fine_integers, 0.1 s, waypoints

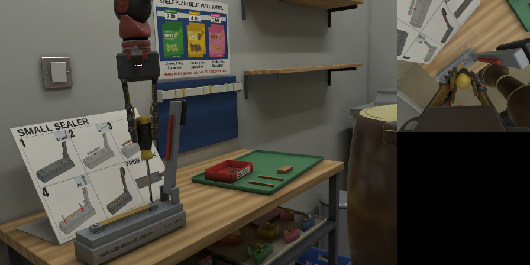R 502 399 245, -1 -1 -100, -25 -97 1, 32. Camera -318 636 380, 90 -41 -17, -42 -90 -5
50160,39857,24486,31070,-3889,-105,3163

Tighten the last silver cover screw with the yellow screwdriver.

50058,40005,24486,31082,3881,-205,2249
